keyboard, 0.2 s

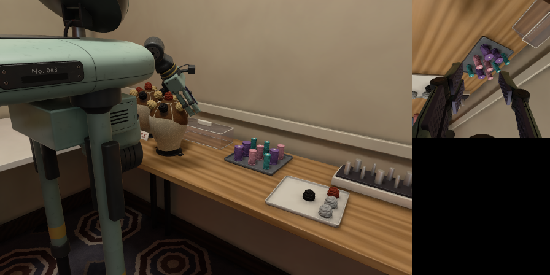R -38 256 1058, 53 80 28, -2 -31 95, 50. Base. Camera 518, 1 34 94, 100 -3 0

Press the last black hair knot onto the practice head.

> d40 f8 s24 k1 q1 l1
